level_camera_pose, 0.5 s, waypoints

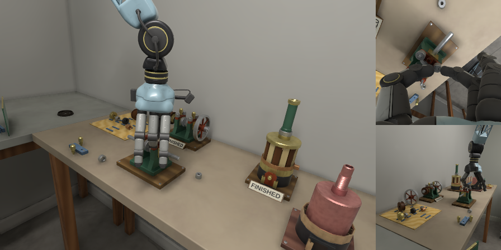R -72 276 555, 0 100 3, 5 3 -100, 12, tips 0 -21 158, 30 95 177, 0 14 160, -30 95 176. Base. Camera 1253, 3 36 93, 100 -9 0
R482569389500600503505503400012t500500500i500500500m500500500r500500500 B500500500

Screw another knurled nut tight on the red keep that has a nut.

R482569389506600505422508438000t500504498m500492496
